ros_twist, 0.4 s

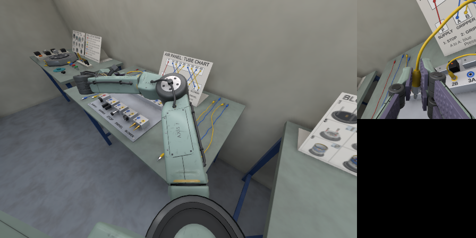R 773 521 1056, 95 10 -28, -11 -76 -64, 11. Base. Camera 234 25 1352, 69 21 -69, 30 -95 0

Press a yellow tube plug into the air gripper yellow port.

twist: {linear: {x: -0.072, y: 0.223, z: -0.082}, angular: {x: -1.27, y: -0.59, z: 0.20}}
gripper: {position: 0.000}
cmd_vel: {linear: {x: 0.000, y: 0.000}, angular: {z: 0.000}}
